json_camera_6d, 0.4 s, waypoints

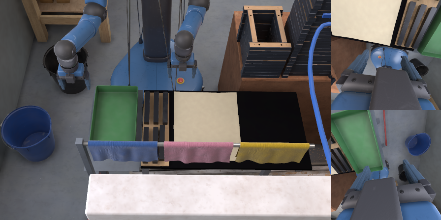R -370 -102 1607, -1 53 85, -100 -1 -1, 94. L 71 -159 1712, -1 53 85, -100 -1 -1, 94. Base. Camera 1542, 1 -53 -85
{"right": {"position": [-0.370, -0.102, 1.607], "rotation": [-0.005, 0.850, -0.527, -1.000, -0.011, -0.008], "gripper": 0.094}, "left": {"position": [0.071, -0.159, 1.712], "rotation": [-0.003, 0.849, -0.529, -1.000, -0.010, -0.010], "gripper": 0.094}, "base": [0.000, 0.000, 0.000]}

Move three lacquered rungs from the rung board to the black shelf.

{"right": {"position": [-0.370, -0.103, 1.607], "rotation": [-0.005, 0.849, -0.529, -1.000, -0.010, -0.007], "gripper": 0.094}, "left": {"position": [0.071, -0.160, 1.712], "rotation": [-0.003, 0.848, -0.530, -1.000, -0.010, -0.009], "gripper": 0.094}, "base": [0.028, 0.012, 0.000]}
